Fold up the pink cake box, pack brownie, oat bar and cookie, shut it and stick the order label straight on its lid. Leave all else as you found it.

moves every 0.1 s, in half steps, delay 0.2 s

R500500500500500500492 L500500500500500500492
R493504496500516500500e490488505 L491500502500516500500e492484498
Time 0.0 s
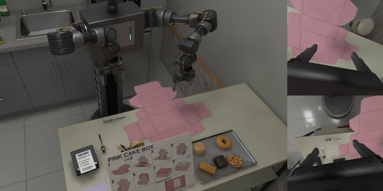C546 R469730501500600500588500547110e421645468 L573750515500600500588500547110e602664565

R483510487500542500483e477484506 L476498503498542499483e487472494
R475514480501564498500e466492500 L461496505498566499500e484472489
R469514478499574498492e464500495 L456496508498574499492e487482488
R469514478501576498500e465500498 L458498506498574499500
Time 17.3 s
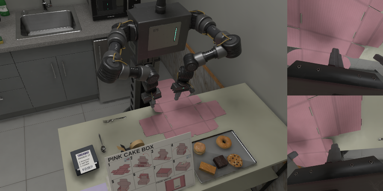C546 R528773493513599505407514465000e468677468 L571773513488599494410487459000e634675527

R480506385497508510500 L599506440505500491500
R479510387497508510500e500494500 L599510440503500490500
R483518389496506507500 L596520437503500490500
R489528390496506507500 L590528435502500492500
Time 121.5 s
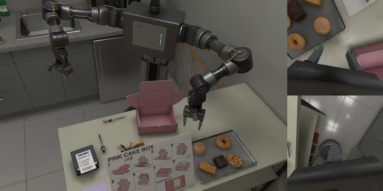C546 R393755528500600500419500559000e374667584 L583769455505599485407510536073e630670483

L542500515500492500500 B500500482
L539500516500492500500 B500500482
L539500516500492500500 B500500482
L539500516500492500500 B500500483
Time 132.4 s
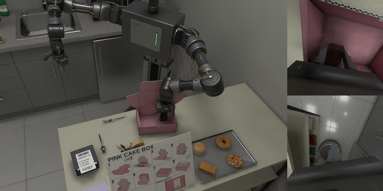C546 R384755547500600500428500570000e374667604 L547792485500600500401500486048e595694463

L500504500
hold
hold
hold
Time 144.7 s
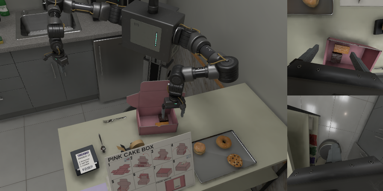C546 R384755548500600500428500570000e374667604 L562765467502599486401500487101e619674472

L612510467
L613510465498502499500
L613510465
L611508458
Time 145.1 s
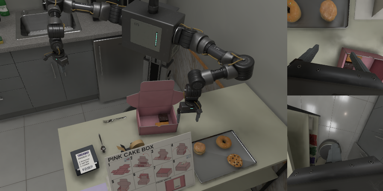C546 R384755548501600500428500570000e374667604 L583767461502599485401500487101e639681484

L605508448
L597506435
L591504427498502499500
L587504420
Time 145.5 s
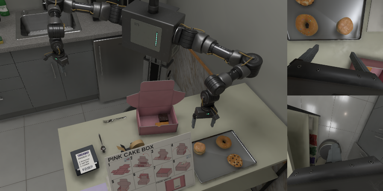C546 R384755548500600500428500570000e374667604 L603769453501599484401500488101e651686496

L585504417
L584502416496500499500
Re500502500 L584502416e485490481
L582502416496502499500e477488472
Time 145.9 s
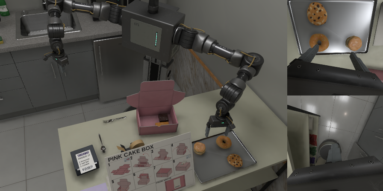C546 R384755548500600500428500570000e374667604 L620770438501599484401499489101e652687497

L582500414e467486463
L581502418496502499500e461494457
L572502426e456502453
L550502446497500497500e463500464
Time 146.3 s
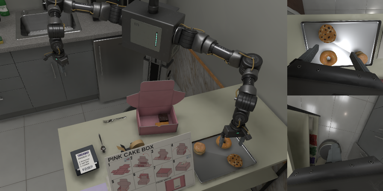C546 R384755548500600500428500570000e374667604 L638770421501598482400499490101e647685491

L526500468e478498477
Le490498491
L499498496498500499500
L498500499
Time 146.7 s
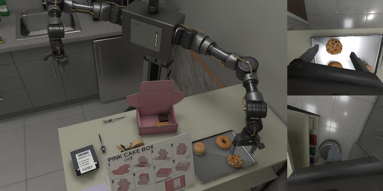C546 R384755547500600500428500570000e374667604 L645771414502598481400500490101e641685486

hold
hold
hold
hold
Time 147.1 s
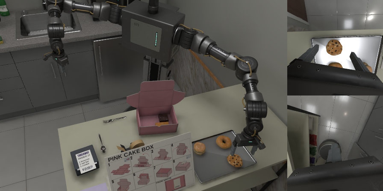C546 R384755547500600500428500570000e374667604 L645771414502598481400500490101e642685486

L498500499
hold
hold
hold
L498524508
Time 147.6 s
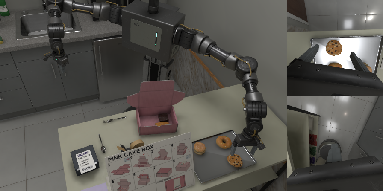C546 R384755548500600500428500570000e374667604 L644771413502598481400500490101e641685486

L495550515
L496570520
L495572515
L497574510
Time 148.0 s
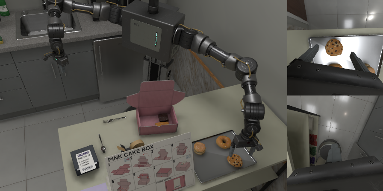C546 R384755548500600500428500570000e374667604 L644778416502598481400500490101e642688486

L498570506
L499554504
L499536502
L500518500
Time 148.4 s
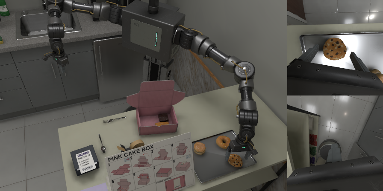C546 R384755547500600500428500570000e374667604 L644791417502598481400500490101e640693485

L500508500
hold
hold
L500500500500500500496
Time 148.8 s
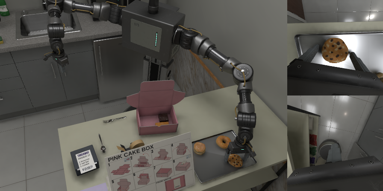C546 R384755548500600500428500570000e374667604 L643794417502598481400500490101e640694484

hold
L500500500500500500496
hold
L500500500500500500496
hold
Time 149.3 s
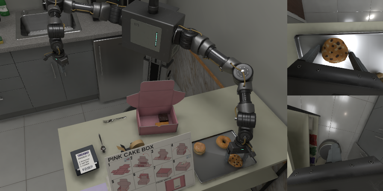C546 R384755548500600500428500570000e374667604 L643794417502598481400500490093e640694484

L499498502500500500496
hold
L500500500500500500496
hold
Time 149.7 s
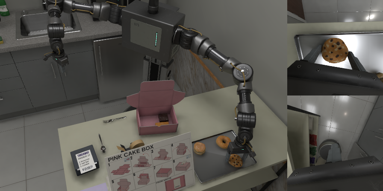C546 R384755548500600500428500570000e374667604 L643794417502598481400500490085e640694485

L500498500500500500496
L500492500
L502482501
L500460500
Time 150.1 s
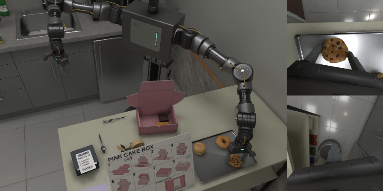C546 R384755547500600500428500570000e374667604 L643793417502598481400500490083e640694485

L499438502
L499420502
L500418500
L500442500
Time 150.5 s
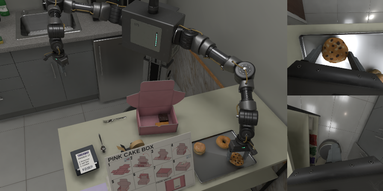C546 R384755547500600500428500570000e374667604 L643785417502598481400500490083e643690487

hold
hold
hold
hold
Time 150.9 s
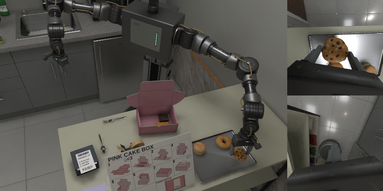C546 R384755548500600500428500570000e374667604 L644776417502598481400500490083e644688488

L466492530500514500500
L430486558500530500500
L407482579500540500500
L406482585500542500500
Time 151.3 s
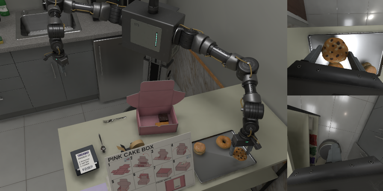C546 R384755547500600500428500570000e374667604 L638775421501598481400500498083e648688492

L404484582500542500500
L404484582500544500500
L405484580500542500500
L405484580498542499500
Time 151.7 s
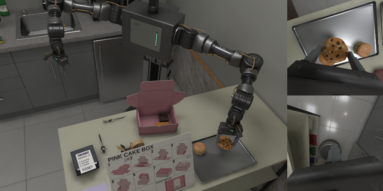C546 R384755548500600500428500570000e374667604 L623773435497598480402501522083e654689500

L402484577496542499500
L396486569496544499500
Re499500502 L386488552497544497500e467478457
L379494535497542497500
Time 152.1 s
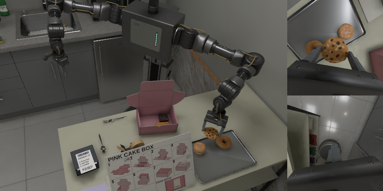C546 R384755548500600500428500570000e374667604 L605769449493598479412503547083e655689500

L375494521495542494500
L375496519495542494500
L375494519495542494500
L377494520497542497500e401470426
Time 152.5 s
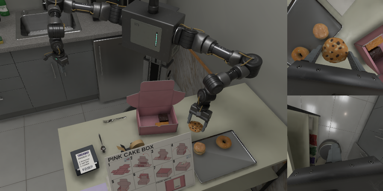C546 R384755547500600500428500570000e374667604 L580768456490597479431508571083e642683487

L377496520501542498500
L378494518504542499500
L376494517507542498500
L377494520509542498500
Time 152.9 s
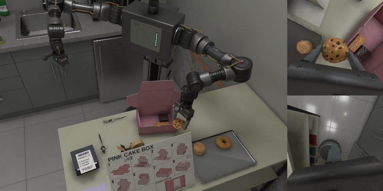C546 R384755548500600500428500570000e374668604 L560767459487597481450510586083e623678473

L379494520508540500500
L384496526510538503500e398488470
L401498539509530505500
L424502552509518505500
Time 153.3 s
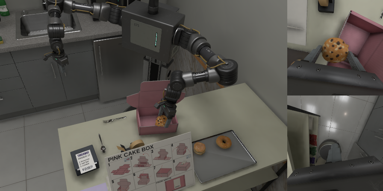C546 R384755547500600500428500570000e374667604 L534766463484598492477505597083e602676465

L451516558
L467532553
L483554535
L493572515
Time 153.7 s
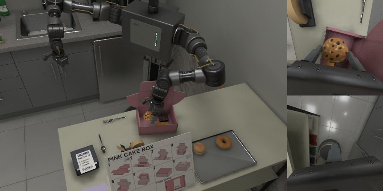C546 R384755548500600500428500570000e374667604 L522769473481598497485500599083e591678463

L501590502
L502598499e490564497
L502586501
L501562498
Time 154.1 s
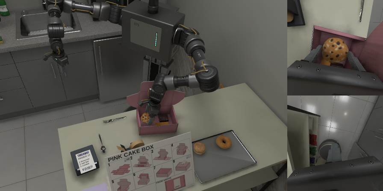C546 R384755548500600500428500570000e374667604 L522782475482598497485500599083e587689462

L500536500
L500518500500502500512
L500508500
L500502500
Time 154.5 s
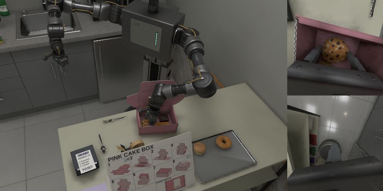C546 R384755548500600500428500570000e374667604 L522793475481598497485500599083e586695462

hold
hold
hold
hold
hold
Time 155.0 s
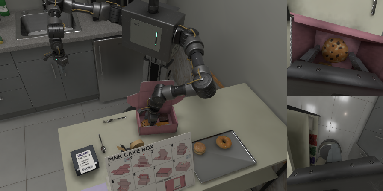C546 R384755548500600500428500570000e374667604 L522794475481598497486500599095e586695462

L502500501
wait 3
L500456500
L500414500
L501382498
L507384498500498500482
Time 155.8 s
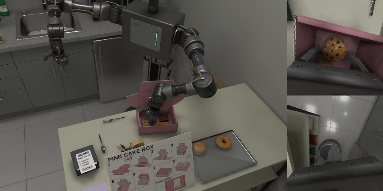C546 R384755547500600500428500570000e374667604 L522784475481598497486500599095e587690462

L517392484501496498500e531420509
L529408473501490496470e536428513
L531432472504474495500
L529454481506458493482
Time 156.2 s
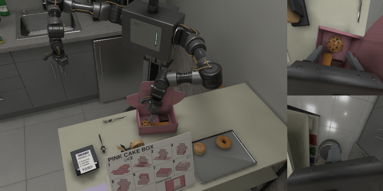C546 R384755548500600500428500570000e374667604 L524767472482598497483500599064e593676463

L525468487507450490500
L524470489507448490483
L522470490507448490500
L524472490507448490483e496472505
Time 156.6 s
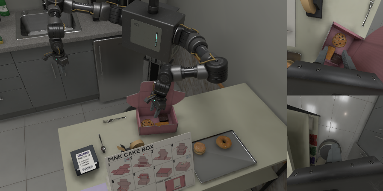C546 R384755548500600500428500570000e374667604 L530759469488599496455498589032e595670465

L524472490505448489500e491458508
L524472490505448489483e491454510
L523472492505448489500e495466509
L521476494507452492500e500478506
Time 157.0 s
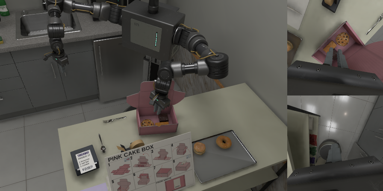C546 R384755548500600500428500570000e374667604 L534753467496600498425499566000e594664466

L514482496504468495500e498482506
L507492496503484497500e499484504
hold
hold
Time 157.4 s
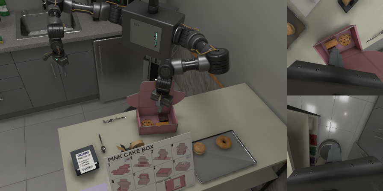C546 R384755548500600500428500570000e374667604 L537750466500600500414500550000e594660467

hold
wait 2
L498500501 B500500501
R501500496 L496500501 B500500503
R502500492500498500500 L494500500 B500500507
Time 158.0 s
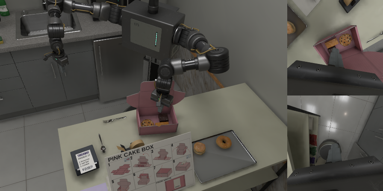C546 R384755547500600500428500570000e374667604 L537750466500600500414500550000e594660467

R506500487 L492500500500502500500 B500500510
R507500485500496500500 L490500499 B500500512
R507500485 L486500498500504500500 B500500513
R505500489 L482498499500504500500 B500500515
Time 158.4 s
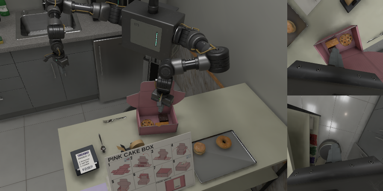C546 R385755543500600500426500568000e374667598 L538750467500600500413500549000e595660469

R505498491500498500500 L475498499500506500500 B500500517
R505498491 L471498500500506500500 B500500518
L469500499500506500500 B500500518
R504500495 L467500498500506500500 B500500517
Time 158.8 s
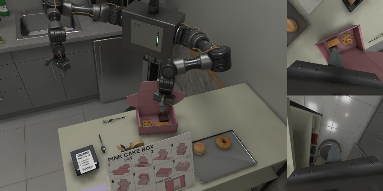C546 R390755534500600500422500563000e375667589 L541750467500600500412500548000e597659471

L467502498500508500500 B500500517
R500500500 L465500498500508500500 B500500516
R497500503 L467500498500508500500 B500500515
R496500505 L467498498499506502500 B500500513
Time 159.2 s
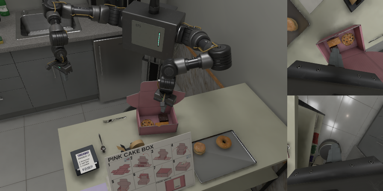C546 R394755526500600500419500559000e377667581 L541750467500600500412500548000e597659473

R496500507 L471500498499506502500 B500500511
R495500509500502500500 L473500498 B500500509
R494498513 L477500499498504499500 B500500506
R494500513500504500500 L481500501498504499500
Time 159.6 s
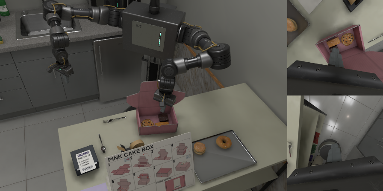C546 R396755523500600500417500556000e377667577 L540750467500600500412500548000e597659475

R492500514 L483500501500504500500 B500500501
R493500510 L484500499500504500500 B500500502
L486500498 B500500505
R503500497 L488500498500504500500 B500500507
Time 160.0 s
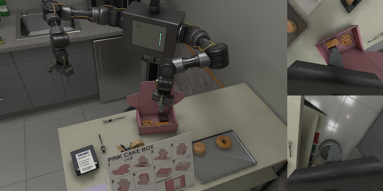C546 R395755524500600500418500557000e376667578 L538750467500600500413500549000e594659475

R507500492500498500500 L490500499 B500500510
R510500488 L488500498e485492502 B500500512
R508498488500498500500 L484500499500502500500 B500500514
R507500490500498500500 L479498500500504500500 B500500516
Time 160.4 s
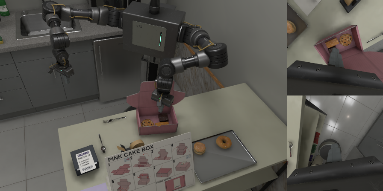C546 R398755520500600500416500554000e377667573 L539750467500600500413500549000e595659476

R505500491 L473498500500506500500 B500500518
R507500492500498500500 L470500497500508500500 B500500520
R507498490500498500500 L465500498500508500500 B500500521
R507498492 L463500497500508500500 B500500522
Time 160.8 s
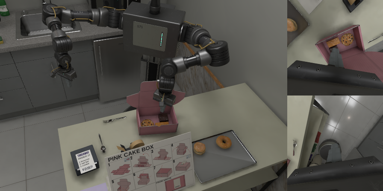C546 R403755512500600500413500549000e380667564 L541750467500600500412500548000e596658479

R506500493500498500500 L459500498500508500500 B500500523
R506500495 L457500498500510500500 B500500524
L452500498500510500500 B500500525
R503500497 L453500496500510500500 B500500525
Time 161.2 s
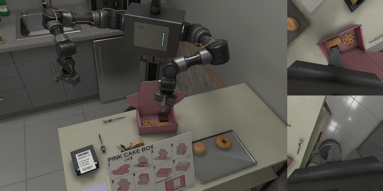C546 R410755503500600501410500543000e384667552 L542750467500600500412500547000e597659483

L451500496499510502500 B500500525
R502500499500498500500 L449498497499512502500 B500500525
L449500497500510500500 B500500525
L449500497500510500500 B500500524
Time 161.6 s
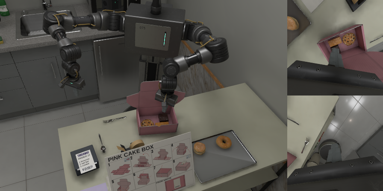C546 R418755494500600501407500536000e388667542 L543750467500600500411500546000e597659487

R498500501 L451500498500510500500 B500500523
R495500503500502500500 L451500498500512500500 B500500522
R494500505 L451500498498510499500 B500500521
R496498505 L453500496498510499500 B500500519
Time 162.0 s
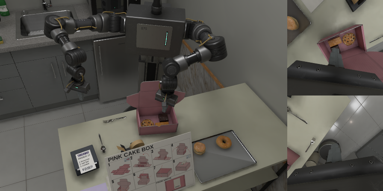C546 R426755486500600501404500528000e393667532 L543750467500600500412500547000e595659491

R494500507 L457498498499508502500 B500500517
R494500507500502500500 L461498499499508502500 B500500516
R492500506 L463500497500508500500 B500500513
R491498508500502500500 L468500497500508500500 B500500511
